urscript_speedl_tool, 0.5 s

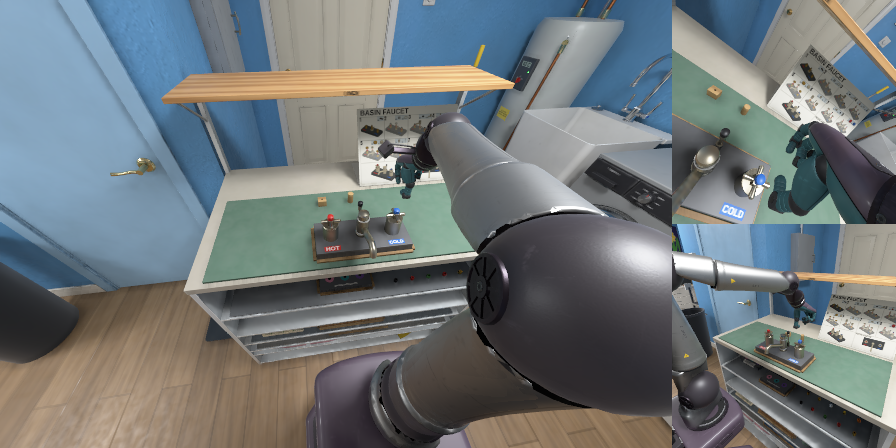R 182 386 508, 0 100 0, -5 0 100, 21, tips 17 22 106, 17 72 108, 6 43 74, -10 40 66, -21 39 59. Base. Head -7 46. Camera 580, 0 72 70, 100 0 0

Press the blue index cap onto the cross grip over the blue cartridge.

speedl(in_tool([0.001, 0.008, -0.047, 0.00, 0.01, -0.09]), a=5)
rq_move(198)
set_thumb([0.000, 0.000, 0.000])
set_index([0.000, 0.000, 0.000])
set_middle([0.000, 0.000, 0.000])
set_ring([0.000, 0.000, 0.000])
set_little([0.000, 0.000, 0.000])
set_base([0.000, 0.000, 0.000])
set_head([0.00, 0.00])
